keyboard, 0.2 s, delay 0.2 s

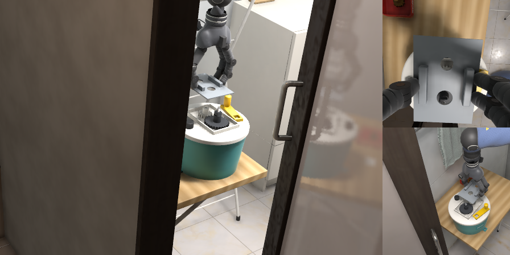R 130 815 1695, -1 100 1, 80 1 59, 75, tips 0 -49 176, 15 48 178, -15 48 178. Base. Camera 1083, 5 50 86, 100 -10 0

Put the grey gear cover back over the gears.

> d4 f22 s4 x15
